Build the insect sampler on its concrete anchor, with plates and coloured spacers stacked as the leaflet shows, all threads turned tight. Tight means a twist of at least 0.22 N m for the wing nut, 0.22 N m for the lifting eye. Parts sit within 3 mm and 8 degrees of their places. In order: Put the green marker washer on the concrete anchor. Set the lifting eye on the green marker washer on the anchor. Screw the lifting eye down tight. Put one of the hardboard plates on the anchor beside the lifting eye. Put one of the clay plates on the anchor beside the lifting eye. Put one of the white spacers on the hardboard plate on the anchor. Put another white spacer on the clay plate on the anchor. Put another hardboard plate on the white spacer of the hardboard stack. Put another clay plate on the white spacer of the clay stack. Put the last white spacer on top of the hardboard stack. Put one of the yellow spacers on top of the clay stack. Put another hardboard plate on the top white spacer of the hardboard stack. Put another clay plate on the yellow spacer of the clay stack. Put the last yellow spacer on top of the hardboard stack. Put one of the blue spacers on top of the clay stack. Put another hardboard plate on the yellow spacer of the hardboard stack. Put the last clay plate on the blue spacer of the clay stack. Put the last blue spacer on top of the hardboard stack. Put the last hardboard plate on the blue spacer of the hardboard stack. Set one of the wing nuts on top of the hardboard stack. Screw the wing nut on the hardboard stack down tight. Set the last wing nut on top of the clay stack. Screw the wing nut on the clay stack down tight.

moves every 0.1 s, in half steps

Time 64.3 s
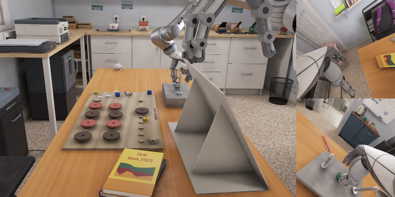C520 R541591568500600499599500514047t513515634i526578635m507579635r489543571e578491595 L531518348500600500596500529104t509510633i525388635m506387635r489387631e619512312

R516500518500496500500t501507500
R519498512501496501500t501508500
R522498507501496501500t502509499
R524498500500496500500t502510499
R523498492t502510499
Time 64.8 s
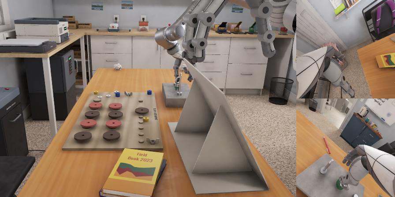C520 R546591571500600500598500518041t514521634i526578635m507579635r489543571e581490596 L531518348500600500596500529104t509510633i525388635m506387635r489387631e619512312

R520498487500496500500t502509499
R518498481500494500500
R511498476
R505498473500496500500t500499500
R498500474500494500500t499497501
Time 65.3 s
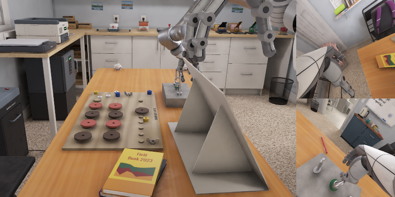C520 R549591566500600500598500521032t515531633i526578635m507579635r489543571e582490596 L531518349500600500596500529104t509510633i525388635m506387635r489387631e619512312

R494500476t499494501
R488500478500496500500t499493501
R482500484t498491501e474508486
R479502492t498490501
R479500498t498490501
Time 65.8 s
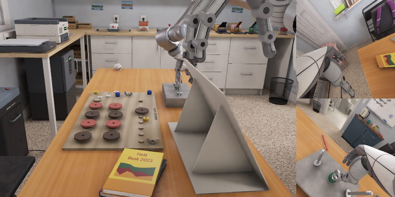C520 R545591563500600500597500523037t514525634i526578635m507579635r489543571e578491594 L531518348500600500596500529104t509510633i525388635m506387635r489387631e619513312

R481500506t498491501
R481498512
R485498516500500500500t499495500
R489498521t500498500
R498500524
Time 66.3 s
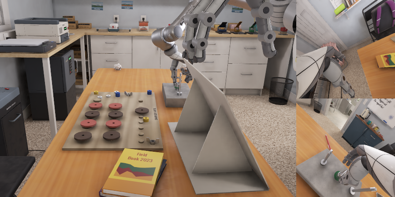C520 R541591566500600500597500524045t513517635i526578635m507579635r489543571e577492594 L531518348500600500596500529104t509510633i525388635m506387635r489387631e619513312

R502498523t500502500
R504498516t501504499
R504498507t501506499
Rt501507499
Rt501508500
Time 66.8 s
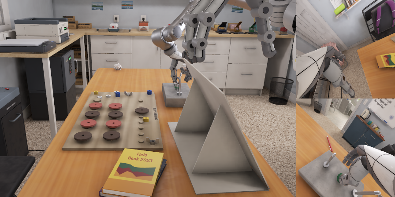C520 R541592569500600500597500524045t513517634i526578635m507579635r489543571e578491594 L531518348500600500596500529104t509510633i525388635m506387635r489387631e619513312

Rt501509500
Rt502509499
Rt501509499
hold
Rt501507499
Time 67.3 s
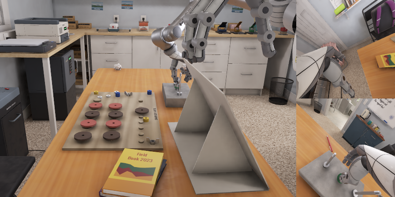C520 R541592569500600500597500524040t514522634i526578635m507579635r489543571e578491594 L531518348500600500596500529104t509510633i525388635m506387635r489387631e619513312

Rt501507499
R499498499
R494498497t501504499i500499500m500499500
R493496495500498500500t500501500i500495500m500495500
R495496494500496500500t500498500i500492500m500492500
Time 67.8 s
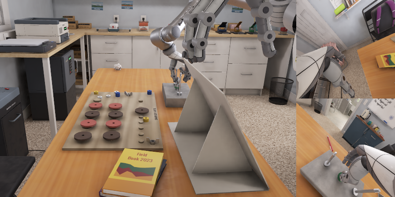C520 R540591569500600500597500524034t514525634i526575635m507576635r489543571e577492594 L531518348500600500596500529104t509510633i525388635m506387635r489387631e619513312

R495496491500496500500i500490500m500490500
R495496491500496500500t500502500i500499500m500499500
R495494491500494500500t501517497i499495498m500496498r500500498
R496494493500494500500t500502500i500498500m500498500r501500500
R496496493500496500500t500501501i500497501m500496501r500500501
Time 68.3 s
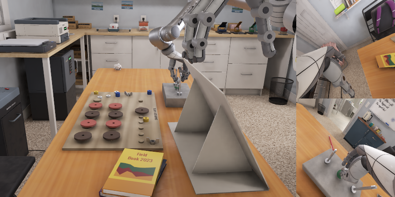C520 R538591567500600500596500529020t515531633i526568635m507568635r490543571e575492593 L531518348500600500596500529104t509510633i525388635m506387635r489387631e619513312

R496496493500496500500t500499502i500498501m500497501r500500501
R497496494
R499496496501498501500t501505500i500498500
Rt501508498i500496499m500496499
R501498499t502520494i499490497m500491496r500500497
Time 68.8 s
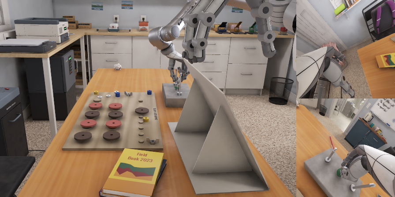C520 R537590566500600500595500531011t516536633i526564635m507564635r489543571e574493593 L531518348500600500596500529104t509510633i525388635m506387635r489387631e619513312

Rt500502500i500501500m500501500r499500500
Rt499502500i499498500m500499500r500500499
Rt499493503i500503501m500505503r500500502
Rm500502501
Rt499496501r500500501
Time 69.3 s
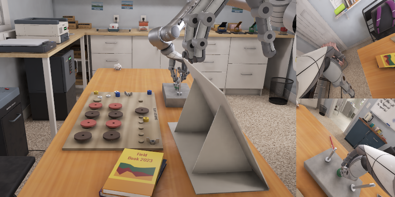C520 R537590566500600500595500530012t516536635i525565636m507564635r489543571e574493593 L531518348500600500596500529104t509510633i525388635m506387635r489387631e619513312

R503498500500514500500t500499500m500501500
R503498500500530500500
R503498500500538500500
R504498499500540500500
R504498499499540501500
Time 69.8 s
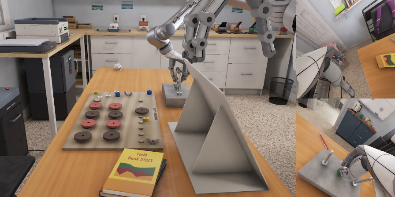C520 R537590566500600500600500503013t516536635i526566636m507565635r489543572e575492593 L531518348500600500596500529104t509510633i525388635m506387635r489387631e619513312

R504498499499540501500
R504498502500540500500
R504498502499540499500
R503498500500540500500
R504496499500540500500
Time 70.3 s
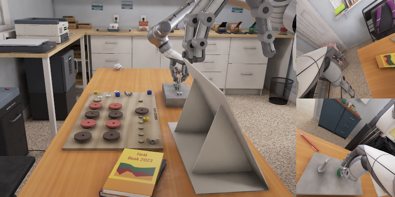C520 R538591566500600500594500467014t516535635i526566636m507565635r489543572e578491595 L531518348500600500596500529104t509510633i525388635m506387635r489387631e619513312

R504496499499540501500
R504498499499540501500
R504498499500540500500
R504498499500540500500t501503499
R504498499499540501500
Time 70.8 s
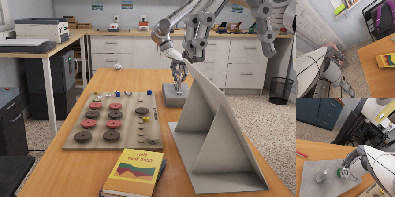C520 R538590566500600500576500435015t516534635i526566636m507566636r489543572e583489597 L531518348500600500596500529104t509510633i525388635m506387635r489387631e619513312

R504498499499540501500
R504498499500540500500t501503499
R504498499500540500500t501504499
R504498496500540500500m500498499
R504498496499540501500t501505499
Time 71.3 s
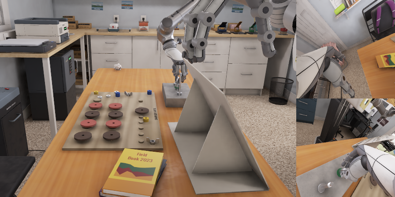C520 R538590565500600500548500412016t516534635i526566636m507566636r489543572e588486598 L531518348500600500596500529104t509510633i525388635m506387635r489387631e619513312

R504498496499540501500
R503496497500540500500t501506499
R503498497500540500500m500497499
R503498497499540501500t501507499
R504498496499540501500m499496499
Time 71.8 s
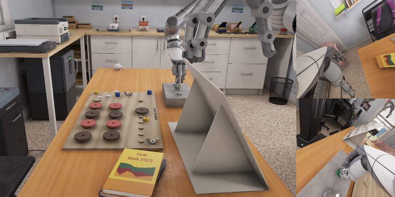C520 R538590565500600500514500401017t516533635i526566636m508567636r489543572e594483600 L531518348500600500596500529104t509510633i525388635m506387635r489387631e619513312

R503498497500540500500t502508498
R503498497500542500500m499495498
R502498496499540501500t502510498
R502498496499526501500t502511497m499494497
Rt502513497m498493497
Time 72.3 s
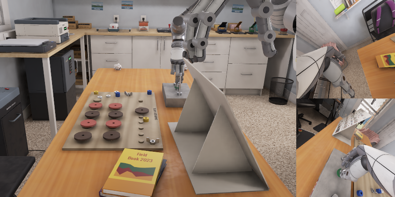C520 R539590564500600500485500401019t515531635i526566636m508568636r489543572e599479600 L531518348500600500596500529104t509510633i525388635m506387635r489387631e619513312

Rt503514496m498492497
R501498499501502501500t503515496
Rm499491497
Rt503516496
R499498499500502500500t503517495m499490496
R500498497500512500500m499490496
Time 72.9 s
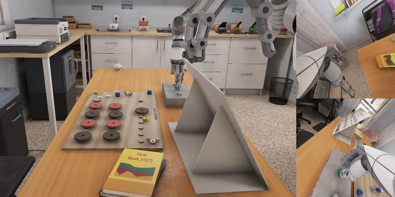C520 R539590564500600500484500401019t515532635i526566636m507568636r489543572e600479600 L531518348500600500596500529104t509510633i525388635m506387635r489387631e619513312

R500498497500524500500t503518495m498489496
R500498497499522501500t504519495
Rt504519494m498488495
Rt504520494m499487495
Rt504521493m499487494
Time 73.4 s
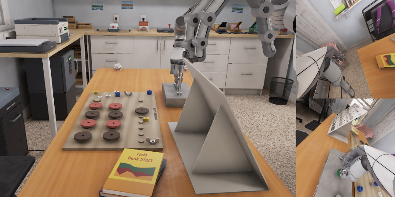C520 R539590564500600499473499404019t515532635i526566636m506568636r489543572e601478601 L531518348500600500596500529104t509510633i525388635m506387635r489387631e619513312

R499498499501500501500t504522493m499486494
R500498500501488501500
R501498501500474500500t504523493m499485494
R501498501500466500500t504523493
R501496499500464500500t504522493m499485494
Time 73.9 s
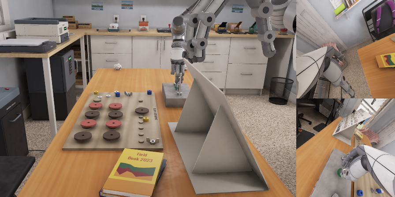C520 R539590565500600500489500401015t516535634i526566636m506567636r489543572e599480600 L531518348500600500596500529104t509510633i525388635m506387635r489387631e619513312

R501482499500476500500t504521493m499486494
R500460497m499487494
R499428496501498501500t504520493m500487493
R495404491501498501500t503518494m500487493
R483406475500492500500t499494501i500503500m500502499
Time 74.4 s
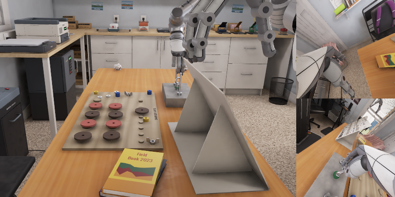C520 R538578564500600500500500400000t519553629i526566636m506555631r489543572e603476600 L531518348500600500596500529104t509510633i525388635m506387635r489387631e619513312

R461422455500484500500t496479505i500507500m500515504
R442450434500476500500t495474505i500510500m500518504
R430474421500470500500t496477503i500511500m501519503
R427494415500468500500t497483501i500511500m501515502e398544478
R430504415500468500500t498487500i500511500m500513501e390542466
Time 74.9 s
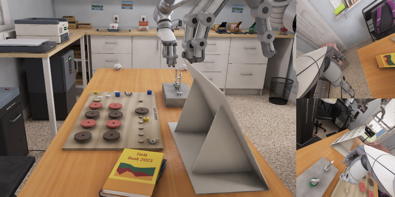C520 R524567548500600500521500402039t514523634i526579636m507579635r489543572e589482598 L531518348500600500596500529104t509510633i525388635m506387635r489387631e619513312

R430516415500470500500t498488500i500511500m500512500e389542456
R434534420500472500500t499491500i500509500m500509500
R438548424500472503500
R442560428500474503500m500502500
R443568433500476503500
